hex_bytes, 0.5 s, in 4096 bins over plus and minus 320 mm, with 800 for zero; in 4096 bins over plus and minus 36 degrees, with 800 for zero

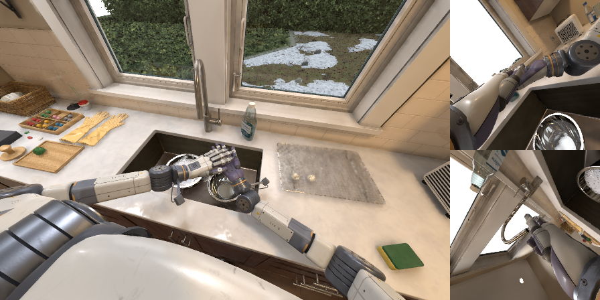R 13 421 401, -23 -88 41, -42 47 78, 29, tips 56 104 74, 27 143 97, 4 153 102, -18 145 97, -40 123 85. L -33 536 351, 52 80 28, -71 59 -38, 30, tips 55 -104 74, 27 -142 99, 5 -155 100, -18 -146 95, -40 -123 85. Base. Head 22 48. Camera 1548, 0 74 67, 100 0 0

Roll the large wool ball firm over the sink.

800800800800800800B3080080080080080080080080080080080080080080080071078F854800800800B3D8008008007FE80A810801804806805806811800800800800800800800800
